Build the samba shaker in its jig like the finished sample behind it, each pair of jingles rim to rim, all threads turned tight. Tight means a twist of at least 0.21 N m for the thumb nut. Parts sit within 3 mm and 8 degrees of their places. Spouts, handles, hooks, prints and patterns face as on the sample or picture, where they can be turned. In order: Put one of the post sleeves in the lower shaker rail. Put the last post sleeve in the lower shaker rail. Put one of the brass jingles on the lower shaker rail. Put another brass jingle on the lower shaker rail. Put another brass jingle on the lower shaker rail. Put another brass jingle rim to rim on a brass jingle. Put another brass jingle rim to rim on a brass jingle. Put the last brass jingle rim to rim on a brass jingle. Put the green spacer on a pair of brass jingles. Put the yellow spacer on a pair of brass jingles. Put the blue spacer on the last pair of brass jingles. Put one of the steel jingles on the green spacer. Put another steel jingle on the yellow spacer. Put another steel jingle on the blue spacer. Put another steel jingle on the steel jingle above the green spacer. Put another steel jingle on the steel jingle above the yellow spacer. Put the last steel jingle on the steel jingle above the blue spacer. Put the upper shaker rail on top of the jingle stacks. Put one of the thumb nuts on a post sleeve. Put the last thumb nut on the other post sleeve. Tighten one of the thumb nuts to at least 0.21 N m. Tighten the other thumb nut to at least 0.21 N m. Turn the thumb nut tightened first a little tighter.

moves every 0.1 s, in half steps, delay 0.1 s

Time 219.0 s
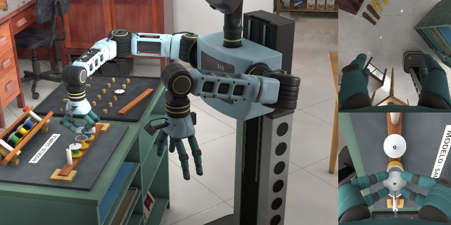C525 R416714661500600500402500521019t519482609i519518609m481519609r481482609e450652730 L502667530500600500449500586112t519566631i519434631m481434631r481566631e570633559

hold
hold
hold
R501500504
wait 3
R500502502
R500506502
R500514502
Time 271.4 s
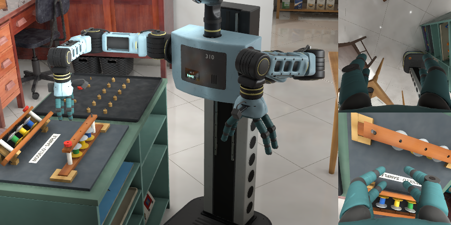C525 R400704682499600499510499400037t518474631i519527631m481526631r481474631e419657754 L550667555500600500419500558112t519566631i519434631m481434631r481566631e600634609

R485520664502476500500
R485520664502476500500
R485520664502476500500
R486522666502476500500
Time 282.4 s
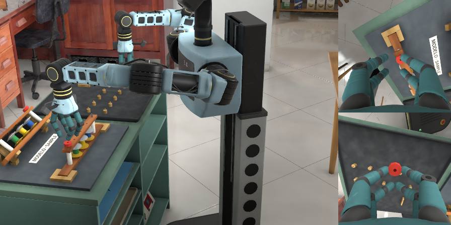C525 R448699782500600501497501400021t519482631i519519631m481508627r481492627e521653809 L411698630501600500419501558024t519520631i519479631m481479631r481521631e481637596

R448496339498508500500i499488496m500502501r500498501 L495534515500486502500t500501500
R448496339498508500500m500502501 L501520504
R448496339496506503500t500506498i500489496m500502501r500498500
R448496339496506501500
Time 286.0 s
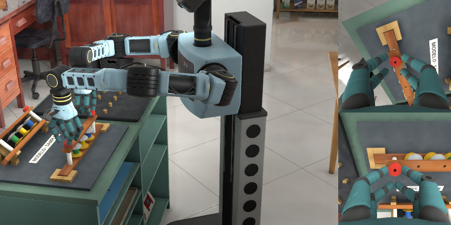C525 R417707692500600500479500402021t518482631i519519631m481508627r481492627e442666763 L409704632500600500414500552026t519521631i519479631m481479631r481521631e478640599

Rt500502500i500497499r500499500
Rt500499500i500501500
Rt500497500i500503500m500503500r500497500
Rt500495500i500505500m500505501r500495500
Rt500492500i500508500m500513503r500488502
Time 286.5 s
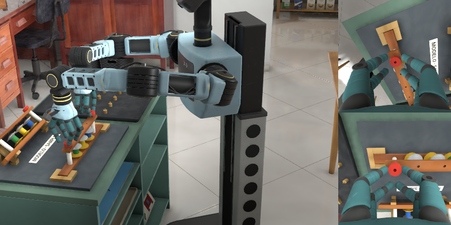C525 R417707692500600500479500402025t518480631i519521631m481509627r481491628e442666763 L409704632500600500414500552026t519521631i519479631m481479631r481521631e478640599

Rt500494500i500505500m500513503r500487503
Rt500497500i500502500m500512503r500488503
Rr500492502
Rm500505501r500495501
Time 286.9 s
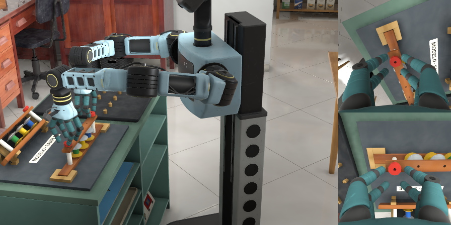C525 R417707692500600500479500402037t518473631i519527631m481522630r481479630e442666763 L409704632500600500414500552026t519521631i519479631m481479631r481521631e478640599

hold
hold
R508500498t500505500i500495500m500495500r500505500 L504504501t500499500i500501500m500501500r500499500
R516502497m500495500r500505500 L505512503
R522504496t500505500i500495500 L505518503
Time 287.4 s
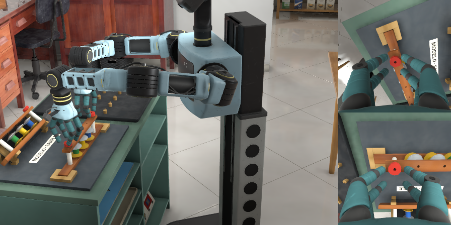C525 R417707692500600500479500402036t518474631i519526631m481526631r481475631e442666763 L410704633500600500414500552026t519521631i519479631m481479631r481521631e478641599

R523506495t500503499i500496499m500497499r500503499 L502520502
R522506496t500507498i500490497m500491497r500509497 L502518500
R518504496t500503499i500496499m500496499r500504499 L502512500
Rt500506499i500491498m500491498r500509498 L502506500
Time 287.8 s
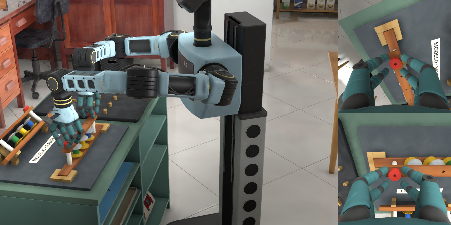C525 R420708691500600500480500402023t518480630i519520630m481520630r481480630e442667763 L410707633500600500414500552025t519520631i519480631m481480631r481520631e478642599

Rt500497501i500503502m500503502r500497502
Rr500496502
hold
hold
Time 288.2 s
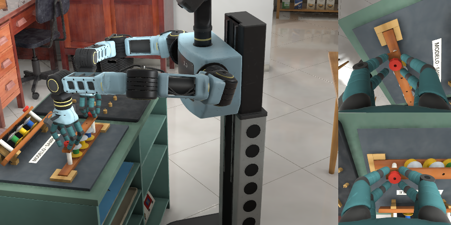C525 R422708691500600500479500402019t518482631i519517631m481517630r481483630e442667763 L410708633500600500414500552025t519520631i519480631m481480631r481520631e478642599

hold
R502498500500460500500t500501500i500496499m500497499r500503499 L502500500500454500500t500498500i500504499m500504499r500496499
R502498500500418500500t500506499i500490497m500490497r500510497e500494502 L502500500500408500500t500494498i500510497m500510497r500490497
R502498502500386500500t500502500i500496499m500496499r500504499 L502498500500372500500t500498500i500504499m500504499r500496499
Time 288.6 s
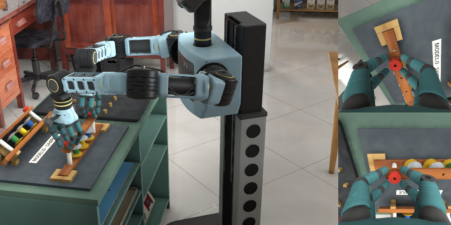C525 R421708691500600500484500401023t518480631i519519631m481519631r481481631e442667763 L410708633500600500412500547024t519520631i519480631m481480631r481520631e478642599

R502500502500378500500t500506498i500490497m500490497r500510497 L504498499498362500500t500494498i500510497m500510497r500490497
R502500502500376500500t500500501i500504501m500503501r500497501 L504498499500360500500t500499500i500501500m500501500r500499500
R502500500500376500500 L504500499500358500500t500501501i500497502m500497502r500503502
R502498500500374502500t500498501m500506502r500494502e498492500 L502498500500358500500i500495502r500506502e499484515
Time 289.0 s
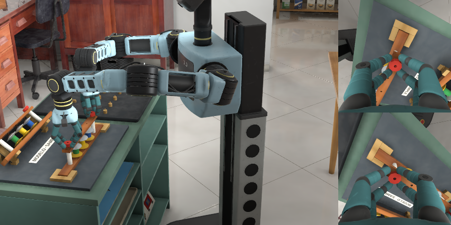C525 R422708691500600500549500413010t518485630i519511629m481511629r481489629e442666763 L410708633500600500404500473010t519514630i519488629m481488629r481512629e478640600

R502498500500374502500 L502498500500358500500r500506502
R502498500500374500500 L502498500500360500500m500498500r500503500
R502498500500374500500 L502498502500360500500m500499500r500501500
R502498500500374500500 L502500500500360500500i500499500
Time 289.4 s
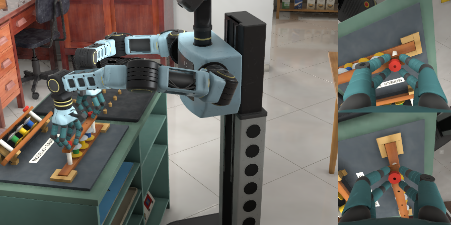C525 R421708691500600500595500469017t518483631i519517631m481517631r481483631e442665763 L410708633500600500455500411017t519517631i519484631m481484631r481517631e478637602

R502500500500376500500 L502498500500358500500
R502500500500376500500e500496502 L504498499500358500500
R502500500500376500500 L504498499500366500500
R502498500498374500500 L502498500500404500500
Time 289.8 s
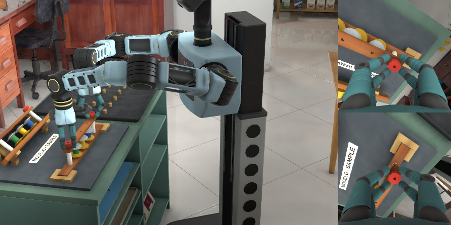C525 R421708691500600500592500540017t518483631i519517631m481517631r481483631e442665763 L410708633500600500535500406018t519517631i519483631m481483631r481518631e478634604

R502498500498380500500
R502498500500414500500
hold
hold
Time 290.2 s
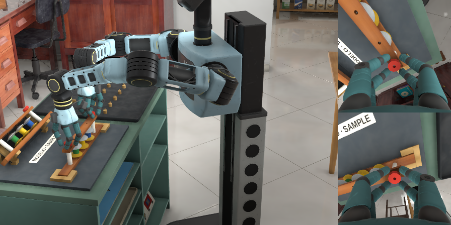C525 R421708691501600500546500589017t518483631i519517631m481517631r481483631e442665763 L410708633500600500570500429018t519517631i519483631m481483631r481518631e478633605

hold
hold
R504500501t500504500i500496500m500495500r500504500 L502500500t500495500i500505500m500505500r500495500
L500502500
Rt500504500r500505500 Lt500495500m500505500
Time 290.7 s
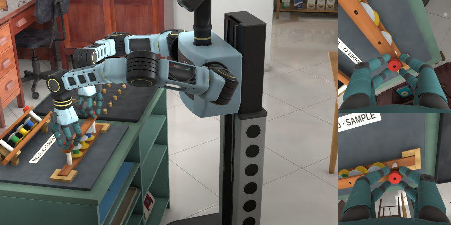C525 R421708691501600500540500591017t518484631i519517631m481517631r481483631e442665763 L410708633500600500570500429017t519516631i519484631m481484631r481517631e478633605

Rt500504500i500496500m500495500r500505500 Lt500495500i500505500m500505500r500495500
Rt500504500i500496500m500495500r500504500 Lt500495500i500505500m500505500r500495500
Rt500505500i500496500m500495500r500505500 Lt500495500i500505500m500505500
Rt500499500i500496500m500495500r500505500 Lt500494500i500505500m500506500r500495500
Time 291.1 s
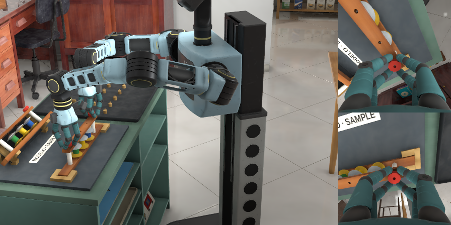C525 R422708691501600500541500591007t518488631i519512631m481511631r481489631e442665763 L409708633500600500570500429005t519510631i519489631m481490631r481511631e478633605

Ri500496500m500495500 Li500505500r500495500
R502500500500524500500i500496500r500499500 L502498500500524500500i500501500r500495500
R502500500500568500500t500504499i500497499m500496498r500504498 L502500500500568500500t500495497i500507497m500508496r500494497
R502500500500608500500t500510497i500491496m500490495r500511495e500500502 L502500500500608500500t500492495i500513493m500513493r500488494
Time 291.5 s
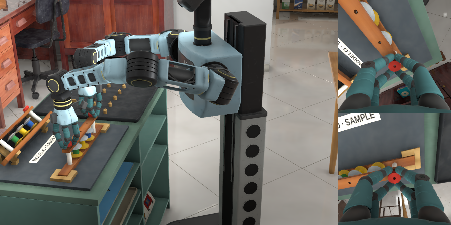C525 R422708691501600500543500590005t519488631i519509631m481507632r481491632e442665763 L409708633500600500568500427000t519506632i519492632m481493632r481508632e478633605

R502500500500632500500t500514494i500485491m500483490r500518491 L502500500500630500500t500491495i500515493m500514492r500487493
R502498500500640502500t500512494i500484491m500482489r500519490 L502498500500638502500t500490495i500516492m500515492r500486492e498516492
R502498500500642502500 L504498499500640500500t500490495i500517491m500516491r500484491
R504496499500642500500m500485491r500515492e500502500 L504498499500640500500t500489494i500519490m500518490r500483490
